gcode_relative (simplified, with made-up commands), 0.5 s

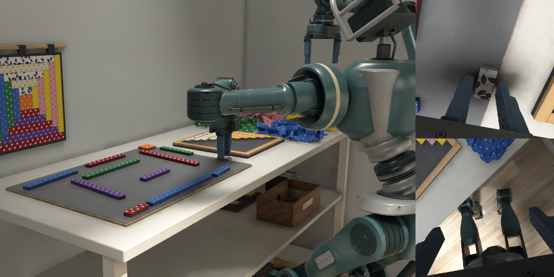R 349 -47 312, 0 0 -100, 0 -100 0, 110. L 311 351 32, -1 0 -100, 54 -84 0, 30. Base. Camera -986 1066 419, 87 -44 -22, -45 -89 1

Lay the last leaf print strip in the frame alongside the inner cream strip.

T2 G91 G1 X-0.4 Y0.3 Z-3.6 A0.0 B0.0 C0.0 S16.8
